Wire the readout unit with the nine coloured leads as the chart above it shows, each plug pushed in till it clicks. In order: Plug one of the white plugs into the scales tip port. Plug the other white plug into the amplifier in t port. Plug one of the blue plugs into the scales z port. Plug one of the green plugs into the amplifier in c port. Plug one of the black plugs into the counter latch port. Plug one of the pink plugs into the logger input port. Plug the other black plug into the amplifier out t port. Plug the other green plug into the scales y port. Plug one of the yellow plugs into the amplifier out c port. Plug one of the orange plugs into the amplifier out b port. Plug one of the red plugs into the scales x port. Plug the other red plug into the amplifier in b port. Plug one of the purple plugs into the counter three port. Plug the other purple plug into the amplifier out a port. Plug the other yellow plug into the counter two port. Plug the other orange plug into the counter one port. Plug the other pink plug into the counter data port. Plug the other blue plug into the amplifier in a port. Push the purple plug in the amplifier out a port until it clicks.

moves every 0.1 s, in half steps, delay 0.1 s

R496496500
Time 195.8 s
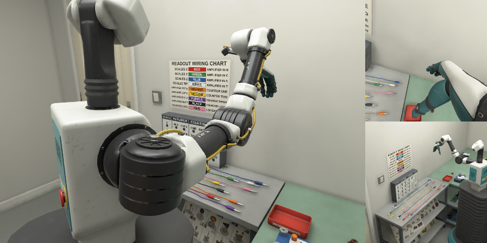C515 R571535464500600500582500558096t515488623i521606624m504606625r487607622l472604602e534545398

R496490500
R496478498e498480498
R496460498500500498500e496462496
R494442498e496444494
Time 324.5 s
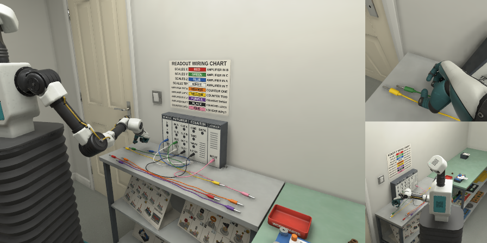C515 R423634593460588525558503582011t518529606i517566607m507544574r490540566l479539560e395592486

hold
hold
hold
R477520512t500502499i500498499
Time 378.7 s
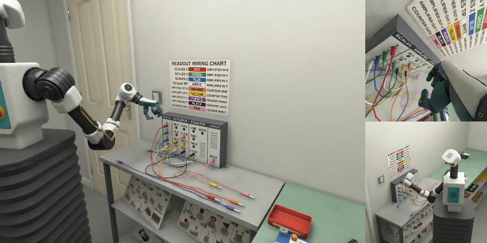C515 R463580547534590472589480541012t517528606i517565607m507543574r490541566l478539559e404589491

B471457505
B471457506
B471458506
B471458506
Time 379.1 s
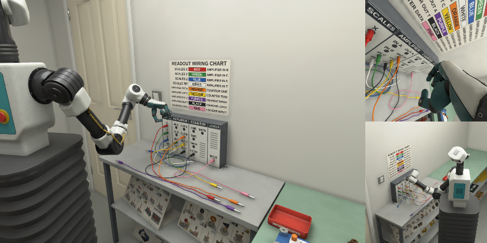C515 R476580534534590473588480543012t517528606i517565607m507543574r490541566l478539559e419589477

B472458505
B472459505
B473460505
B474461505
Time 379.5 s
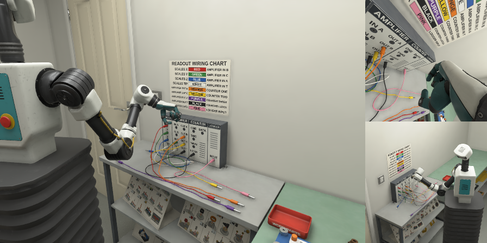C515 R490580521534590473587480544012t517528606i517565607m507543574r490541566l478539559e433589464

B475462505
B476465505
B477467504
B479469504
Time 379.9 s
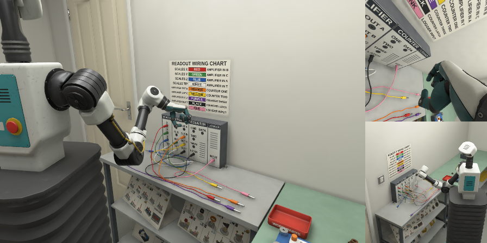C515 R503580510535590474587480545012t517528606i517565607m507543574r490541566l478539559e446589452

B481472504
B482474503
B484477502
B486480502
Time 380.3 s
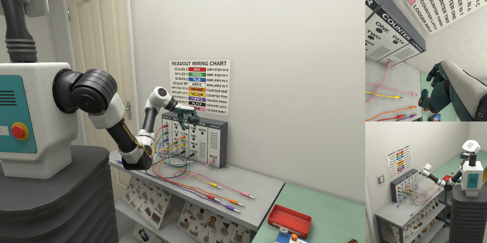C515 R512580501535590474586480546012t517528606i517565607m507543574r490541566l478539559e457589443

B489483503
B491487502
B493490501
B495493501
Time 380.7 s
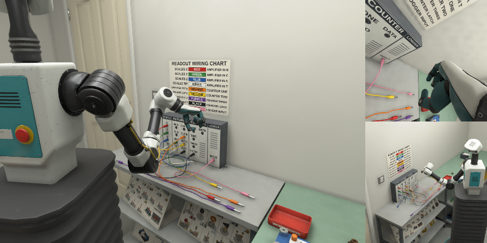C515 R518580496535590475586480547012t517528606i517565607m507543574r490541566l478539559e463589437

hold
hold
hold
hold
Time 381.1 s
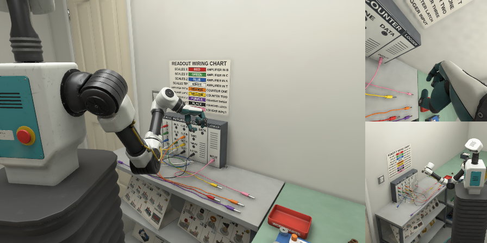C515 R519580495535590475586480547012t517528606i517565607m507543574r490541566l478539559e464589436

hold
hold
hold
hold
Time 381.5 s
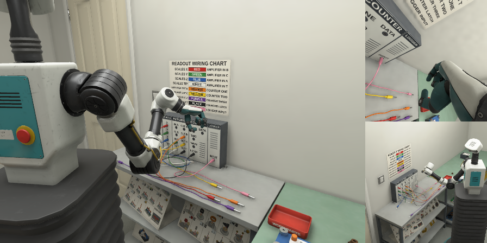C515 R519580495535590475586480547012t517528606i517565607m507543574r490541566l478539559e465589436

hold
Rt500500501
Rt500499503i499502504
Rt501491511i498512513
Rt502479517i497527517
Rt501467514i499534511
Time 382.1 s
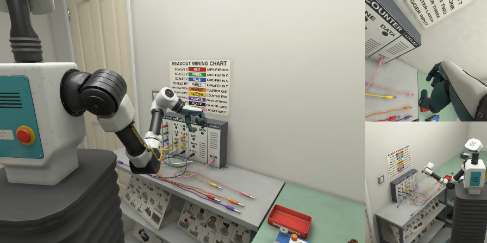C515 R519580495535590475586480547016t517526610i516569613m507543574r490541566l478539559e465589436

Rt500471506i500523503
Rt497481500i501513499
hold
Rt497496499
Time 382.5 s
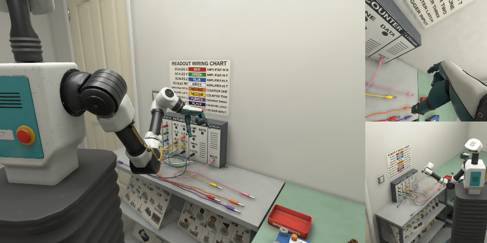C515 R519580495535590475586480547067t518491624i515603624m507543574r490541566l478539559e465589436

hold
hold
R504540472492490499500t500510502i500483502
R509584447482482495500t500512502i500482502
R511612429476476494500t500512501i500485501
